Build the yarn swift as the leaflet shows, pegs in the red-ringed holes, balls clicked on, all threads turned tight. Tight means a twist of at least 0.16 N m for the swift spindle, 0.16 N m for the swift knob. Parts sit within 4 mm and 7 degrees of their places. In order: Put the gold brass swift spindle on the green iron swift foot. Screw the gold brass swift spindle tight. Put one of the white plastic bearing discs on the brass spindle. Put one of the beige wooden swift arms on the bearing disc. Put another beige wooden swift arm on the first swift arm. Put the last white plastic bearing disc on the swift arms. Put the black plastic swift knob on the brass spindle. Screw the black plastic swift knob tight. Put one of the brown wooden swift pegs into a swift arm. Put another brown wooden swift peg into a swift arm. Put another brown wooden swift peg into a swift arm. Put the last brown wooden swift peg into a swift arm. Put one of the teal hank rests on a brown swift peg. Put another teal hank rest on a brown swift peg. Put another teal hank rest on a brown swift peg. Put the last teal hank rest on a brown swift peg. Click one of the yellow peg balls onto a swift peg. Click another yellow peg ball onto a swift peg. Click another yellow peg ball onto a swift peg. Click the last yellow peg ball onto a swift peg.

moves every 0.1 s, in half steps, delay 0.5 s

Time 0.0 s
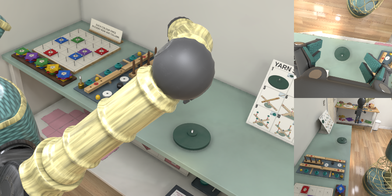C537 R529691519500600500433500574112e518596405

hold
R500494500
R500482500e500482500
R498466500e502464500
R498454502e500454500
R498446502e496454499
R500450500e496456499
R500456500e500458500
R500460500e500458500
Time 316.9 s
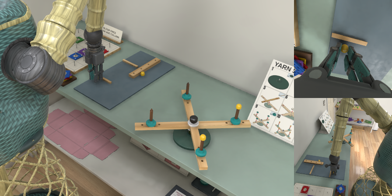C537 R445762652500600500572500431020e462594609

R591466455500532500500
R591468455500530498500e539472437
R591468455498532498500e535476436
R591468457498532500500e538480435
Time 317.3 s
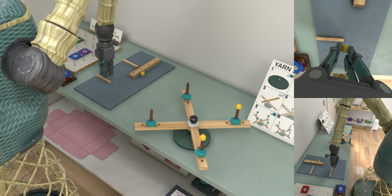C537 R462751643500600500555500417020e473584595

R591470457500532500500e538482433
R591468457500532498500
R591468455498532498500
R591468457498530500500
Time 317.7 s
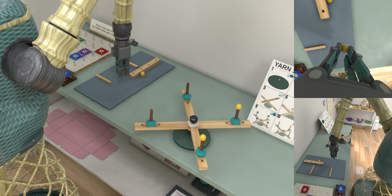C537 R479745634500600501536501407020e482580583

R591468457500530500500
R593470455500532498500
R591470457498532498500
R587470458498530500500
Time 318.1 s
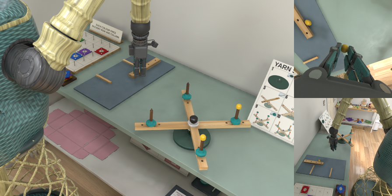C537 R502737622500600500510501400020e492575564

R587472458498530500500
R585478458498528498500
R572490466500524498500
R554498475500518498500
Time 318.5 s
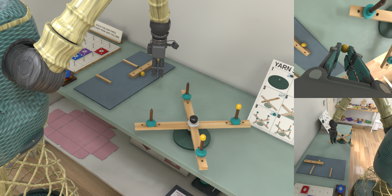C537 R522731612500600501486501401020e499573549

R537504483500512498500
R522508491
R508506497498502500500
hold
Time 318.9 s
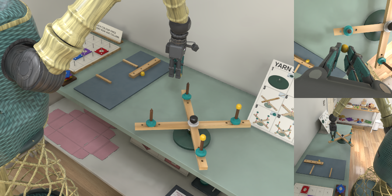C537 R540726603499600500465500406020e504574538

hold
hold
hold
hold
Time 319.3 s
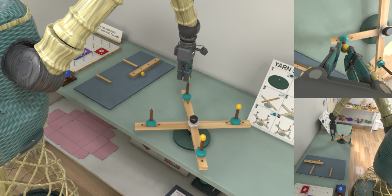C537 R546727600500600500460500408020e506575537

hold
hold
R498498502
hold
hold
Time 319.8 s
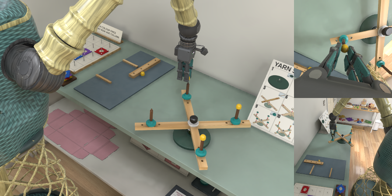C537 R546727600500600500460500408020e505575538

hold
R506510501
R510520503
R508520503
R504514503
R500508500
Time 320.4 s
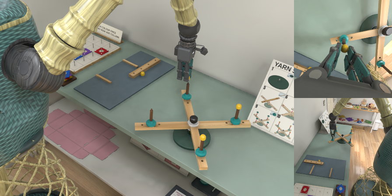C537 R545727601500600500460500408020e505575538

R498510500
R497514504496500499500
R499518508492500499500
R499518510490500499500
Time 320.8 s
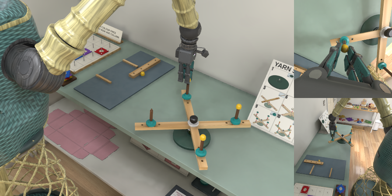C537 R547731601500600500460500408020e508578540

R497516508490500499500
R498516502
R500516498
R501518496
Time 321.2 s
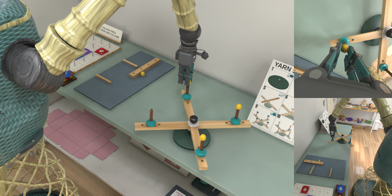C537 R547734601500600498460498408020e508580544

R500518500
R498518500
hold
R501512496
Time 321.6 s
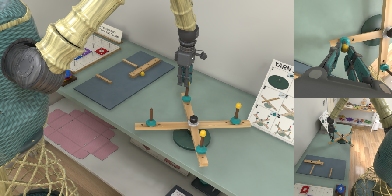C537 R547737603501600492460493409020e507581550

hold
hold
R500504500
R500494500
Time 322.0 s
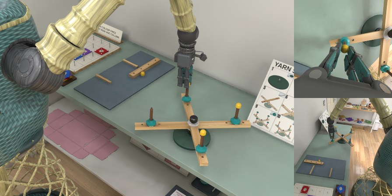C537 R547738603501600492460493409020e507582551

R501486496506500501500
R501482492510500501500
R499486494508500501500
R498494500504500501500
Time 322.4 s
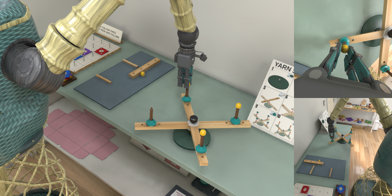C537 R547738602501600492460494409019e507582551

hold
R500500502
hold
R500500500502500500515
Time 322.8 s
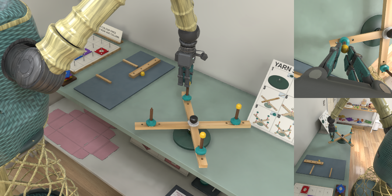C537 R547735601501600496460497408019e508580544

hold
hold
hold
hold
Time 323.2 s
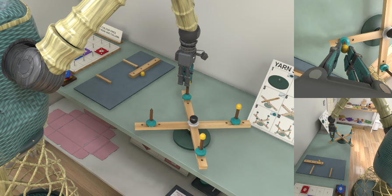C537 R547735602501600497460497408019e508580544

hold
hold
hold
hold
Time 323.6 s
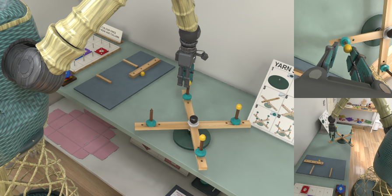C537 R547735602500600498460498408035e508580544

R498480500500500500503
R495458503e479474489
R490436513500504500500e469464488
R480426527500506500500
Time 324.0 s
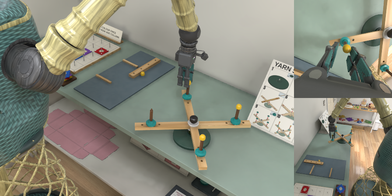C537 R547735602500600498460498408035e508580544

R469442548500508500500
R458470565500508500500
R451504576500508500500
R446530581500510500500
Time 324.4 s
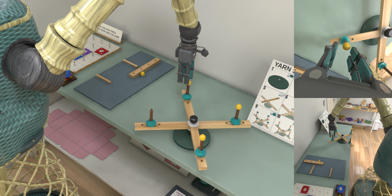C537 R546727603500600498459498409038e504575541

R446546579502510500500
R446552577502508500500
R449556575502508500500
R449558575502510500500
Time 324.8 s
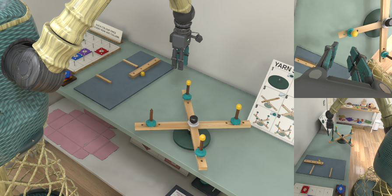C537 R539718613500600498454498411038e498571545

R448558577502510500500
R446556577502508500500
R449556575502508500500
R449558575502510500500
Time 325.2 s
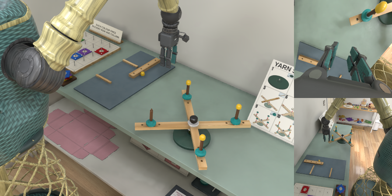C537 R527730633500600498447499415038e493578568

R454558570502510498500
R456556564502508498500
R464552551502506500500
R472548538502504500500
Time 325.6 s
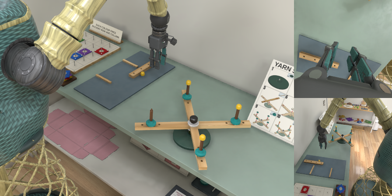C537 R515743650500600499442499419038e489588586

R484536524502504500500
R490522513e489518519
R495510505
hold
